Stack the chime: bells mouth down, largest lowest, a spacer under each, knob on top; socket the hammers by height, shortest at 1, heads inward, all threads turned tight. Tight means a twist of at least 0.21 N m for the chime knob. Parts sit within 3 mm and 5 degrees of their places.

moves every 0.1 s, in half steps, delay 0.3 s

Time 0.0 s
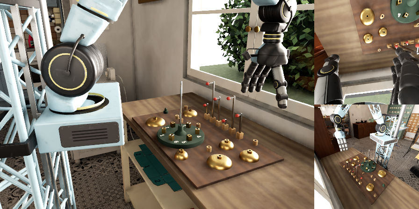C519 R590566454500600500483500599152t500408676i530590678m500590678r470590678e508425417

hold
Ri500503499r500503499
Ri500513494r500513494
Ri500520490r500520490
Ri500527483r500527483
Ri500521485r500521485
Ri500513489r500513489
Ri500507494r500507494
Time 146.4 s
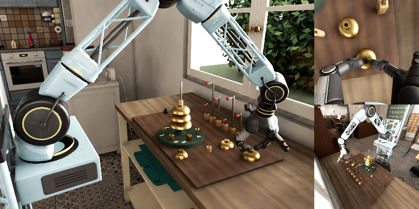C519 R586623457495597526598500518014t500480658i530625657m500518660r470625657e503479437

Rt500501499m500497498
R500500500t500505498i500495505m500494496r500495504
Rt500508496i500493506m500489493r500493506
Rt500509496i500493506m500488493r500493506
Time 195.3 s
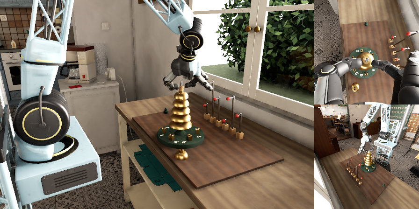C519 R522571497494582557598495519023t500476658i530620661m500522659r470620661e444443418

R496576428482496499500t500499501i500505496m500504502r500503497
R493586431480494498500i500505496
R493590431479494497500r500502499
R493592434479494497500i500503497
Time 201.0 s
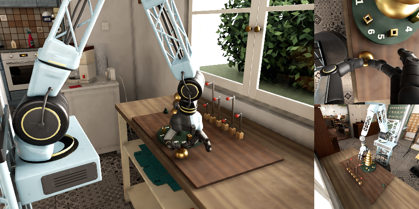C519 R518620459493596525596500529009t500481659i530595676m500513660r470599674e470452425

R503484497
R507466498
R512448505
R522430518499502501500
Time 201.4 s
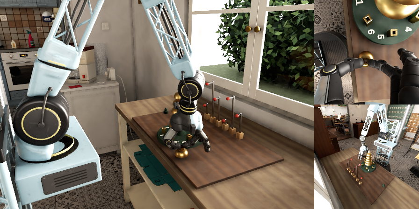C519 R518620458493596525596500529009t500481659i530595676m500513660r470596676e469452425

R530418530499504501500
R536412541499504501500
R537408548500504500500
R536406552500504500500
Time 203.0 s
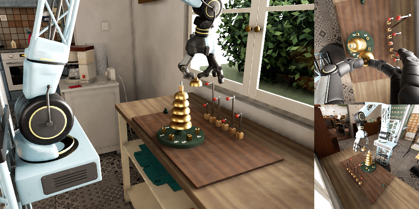C519 R535557496494597525598502519009t500481659i530595676m500513660r470596676e446444427

R499496504
hold
R500498500500502500500
hold
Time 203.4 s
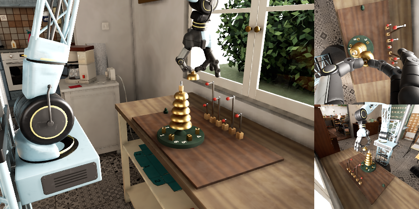C519 R534554500494597525598502519009t500481659i530595676m500513660r470596676e446444428

hold
hold
R492500500
R482500499
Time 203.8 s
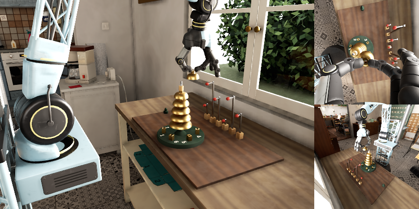C519 R533554500494597525598502518009t500481659i530595676m500513660r470596676e446444428

R465500500
R455500499
R453508500
R462516500t500510494m500487493r500499500
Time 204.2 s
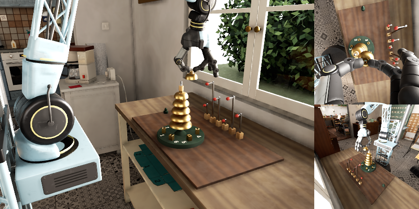C519 R530554500494597525598502518009t500481659i530595676m500513660r470596676e444443426

R475524501500500503500
R486526501
R494524500
R497520500
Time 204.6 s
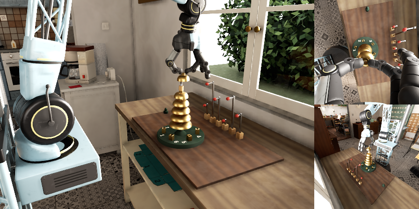C519 R523557500494597525598501518009t500481659i530595676m500513660r470595676e440442424

R499514501
R500510500
R500506500
hold
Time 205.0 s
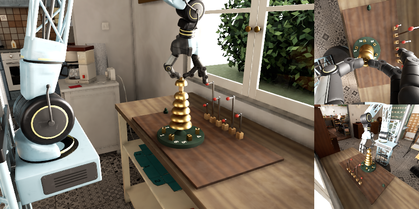C519 R521562501493597525598503518009t500481659i530595676m500513661r470594676e441443425

hold
R500500500
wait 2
R500502500
R500506500
R500514500
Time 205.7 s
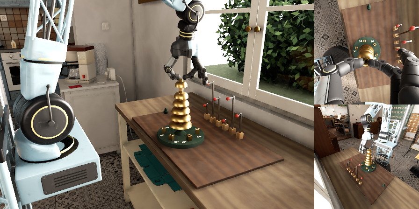C519 R521563501493597525598502518009t500481659i530595676m500513661r470594676e441443426

R500518500
R500516500
R500510500
R500506497
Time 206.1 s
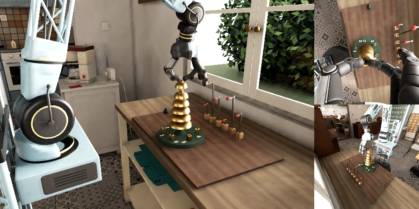C519 R521565501493597525598503518009t500481658i530595676m500513661r470594676e442443426

hold
hold
R500500500
hold
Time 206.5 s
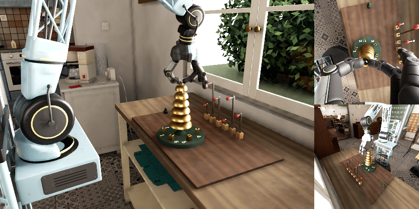C519 R521567500493597525598503518009t500481658i530595676m500513661r470594676e443443427

hold
Rt500505497m500492496
R501500499t500499500m500499500
Rm500501500
Rt500499500
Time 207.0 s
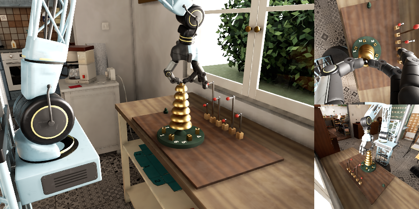C519 R521567501493597525598502518009t500481658i530595676m500513661r470594676e443443427

Rt500499500m500502500
R499498499t500497500i500512494m500505500r500513494
Rt500494500i500520489m500508500r500517491
Rt500491500i500520488m500510499r500519488
Ri500516489m500508499r500515489
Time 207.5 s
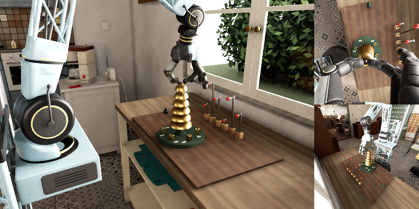C519 R521567500493597525598502518011t500480658i530595676m500514661r470595676e443443427

Rt500496500i500511491r500513490
R500500500i500507494
Rr500505496
R500498500t500499500i500502498m500502500r500503498
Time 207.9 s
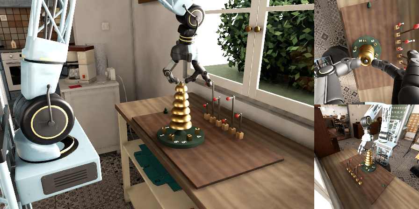C519 R521567500493597525598502518029t500472658i530619662m500525660r470617663e443443427

R500494497t500497500m500504500
R501488499499498499500i500501499
R499482501499496499500
R494488521499492499500
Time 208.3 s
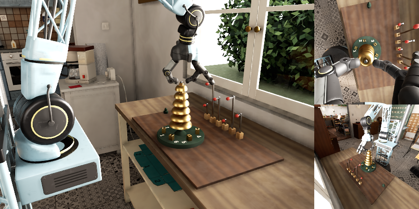C519 R521566500493597525598502518032t500471658i530624658m500527660r470625657e442443426

R486504547496486499500
R483526571491478498500
R481542586491472498500
R480554590493468496500
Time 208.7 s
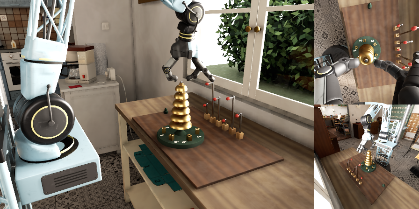C519 R521564502493597524598502522037t500469658i530624657m500530660r470625657e443443428

R480562590493466496500
R481566591493466493500
R481568591493466493500
R480568590494464495500
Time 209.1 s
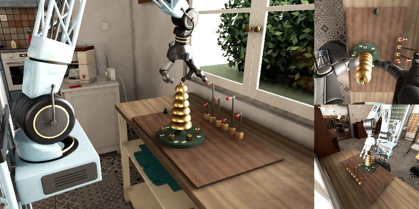C519 R517573519491598516591502541037t500469658i530624657m500530660r470625657e451449440

R480570590494464495500
R482570590495464493500
R482570590497464492500
R485570590497464492500e516556583
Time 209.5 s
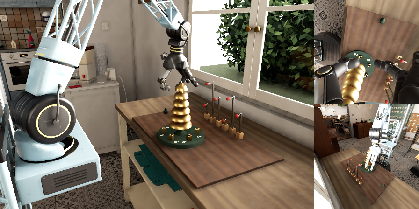C519 R513586537491599508578502562037t500469658i530624657m500530660r470625657e460457456

R488570590497464492500
R490570591497464492500
R489570588498464493500e524568571
R490564578498468493500e529564557
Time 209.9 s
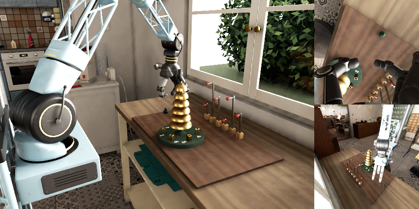C519 R510601555494600503560501580038t500469658i530624657m500530660r470625657e464469473

R493552564500476494500e524552541
R498534544501484496500
R498520526503490497500
R499508513503494497500
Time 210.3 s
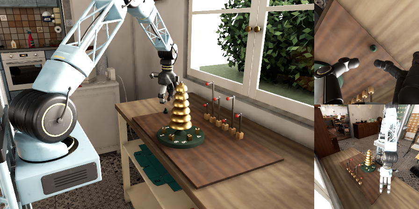C519 R508614572498600499540501592038t500469658i530624657m500530660r470625657e469482486

R499504504
hold
hold
hold
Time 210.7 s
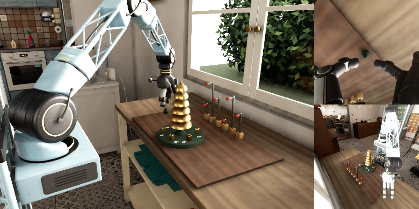C519 R507618577500600500533500594038t500469658i530624657m500530660r470625657e470485489

hold
R499510499
R499522499
R500538497
R500544497
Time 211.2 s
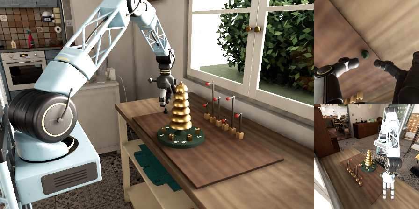C519 R507619577500600500533500594038t500469658i530624657m500530660r470625657e470485489

R500542497
R499532499e517518505
R500520497
R501510499
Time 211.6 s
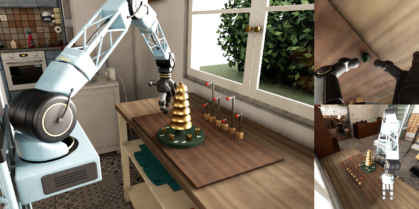C519 R507626577500600500533500594038t500469658i530624657m500530660r470625657e471489491

hold
R499502501
hold
hold
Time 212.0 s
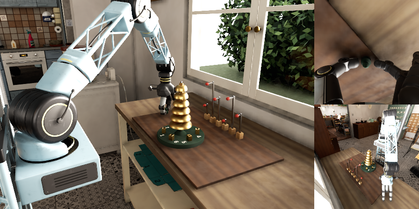C519 R507630577500600500533500594038t500469658i530624657m500530660r470625657e473490491

hold
R501500499t500505500m500497500
R501502499t500507500m500495500
Rt500506500
Rt500501500m500495500
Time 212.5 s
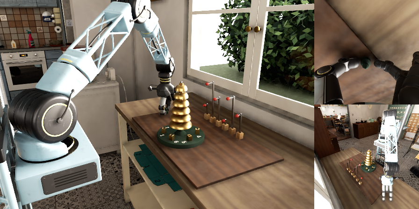C519 R507630577500600500533500594036t500469658i530624657m500529660r470625657e473490491

Rt500497500m500495500
Rm500495500
Rt500501499m500497499
Rt500506497i500495505m500492495r500497503
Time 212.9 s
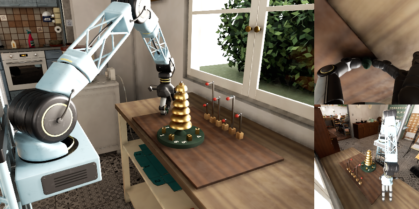C519 R507630577500600500533500594027t500473658i530624657m500523660r470625657e473491491

Rt500511495i500493506m500486492r500493506
R500498500t500511495i500493506m500484492r500491507
R500494500t500512496i500490508m500484493r500492506
R501484499500498500500i500494505r500492506
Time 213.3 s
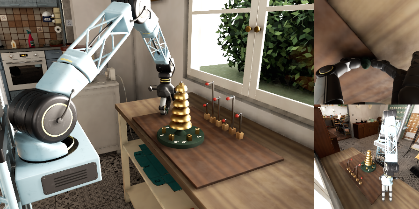C519 R507631577500600500533500594022t500474657i530622660m500520658r470622660e473491492

R501468496i500495503m500483492r500492505
R505450488500492500500t500511495i500497502m500482491r500492505
R512434475499484501500i500496502r500492505
R518424460499474501500i500495503r500492505
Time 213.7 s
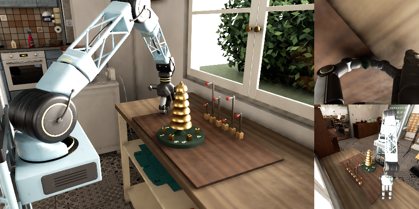C519 R507629577500600500533500595021t500475657i530611668m500520659r470613667e473490491

R525418449500468503500r500492505
R526416442500464503500i500495503
R527418441499462501500
R526418440499460501500
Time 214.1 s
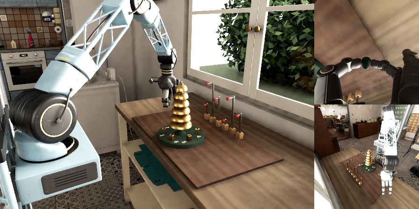C519 R510616571500600500520500598021t500475657i530605672m500520659r470602673e473483484

R527416438499458501500
R529416437499460501500
R527418435499460501500
R523422434499460501500
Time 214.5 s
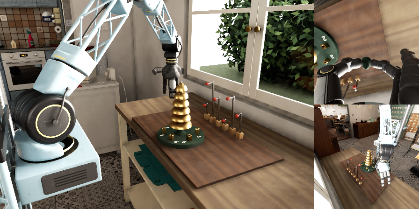C519 R516597557499600500489500599021t500475657i530601674m500520659r470598675e474470466

R521428427499460501500
R517432423497460500500
R514434420497460500500
R511436420499460501500
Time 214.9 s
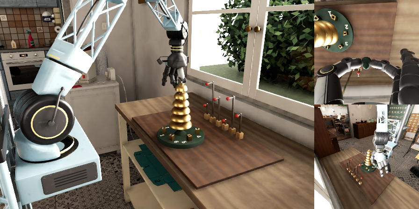C519 R520581544499600500461499592021t500475657i530601674m500520659r470598675e473462452

R511438417499460501500
R507446416500460500500
R497458415499460499500
R490472417499462499500
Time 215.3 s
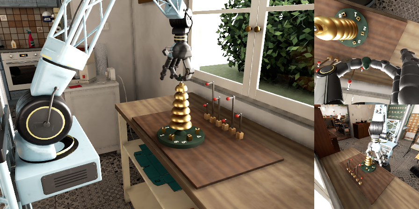C519 R523568528499600500437500578021t500475657i530601674m500520659r470598675e467454438

R484484423500466500500
R485492440500474500500
R488496459500484500500
R495498479499490501500
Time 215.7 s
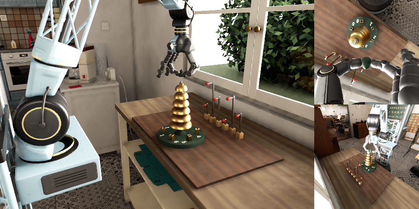C519 R522562513500600500420500560021t500475657i530601674m500520659r470598675e460449429

R498500490
R498498496
hold
hold
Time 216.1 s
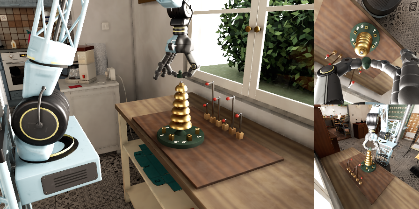C519 R520562506500600500414500550021t500475657i530601674m500520659r470598675e453446424

hold
hold
R500500500
hold
hold
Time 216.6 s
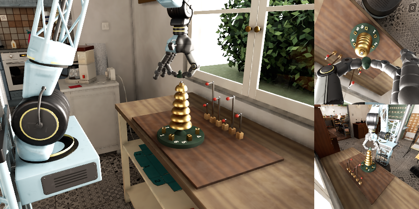C519 R519562505499600500414500551021t500475657i530601674m500520659r470598675e453445423

hold
R501500493
R504500484
R505502477
R503504476
R503510481
R502512489
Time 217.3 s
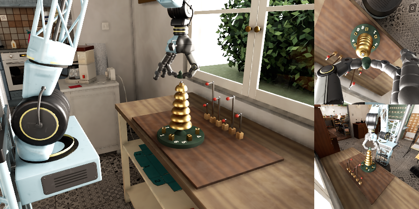C519 R520562503500600500414500551021t500475657i530601674m500520659r470598675e452445423

R501514496
R500512497
R499508499
hold
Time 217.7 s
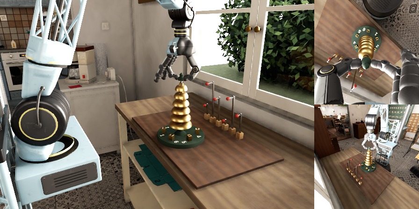C519 R520564500499600500414500551021t500475657i530601674m500520659r470598675e452445422

R500502500
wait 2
R500502500500528500500
R500502500500558500500
R500502500500580500500
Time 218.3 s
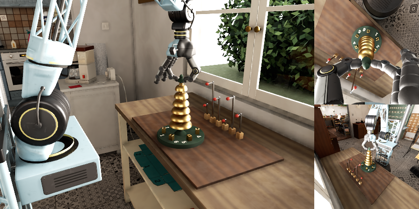C519 R520565500500600500414500551021t500476657i530601674m500520659r470598675e453445422

R501502499501588499500
R501502499501592499500
R501502499500594500500
R501502499500594500500
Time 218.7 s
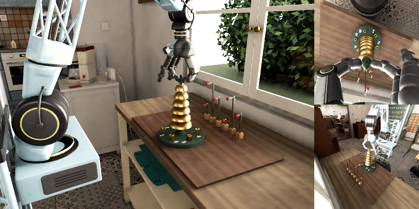C519 R520565500500600500447500585021t500476657i530601674m500520659r470598675e451445423

R501500499500594500500
R501500499500592500500
R501502499501592501500
R501500499501592499500
